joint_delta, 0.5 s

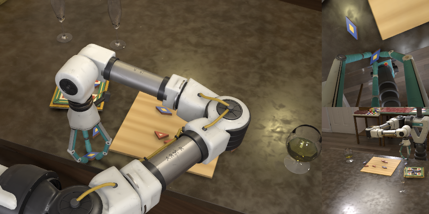R joints 98 30 -82 121 -89 97 48, 388 -18 837, 0 0 -100, -74 -68 0, 25, tips 0 -19 200, 17 10 200, -15 9 200. Torso joints 212. Base. Camera -238 -502 1820, 64 28 -72, 40 -92 0

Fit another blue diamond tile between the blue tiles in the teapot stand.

R500500500500500500500484t500504499i496497498m505497498 B500500500
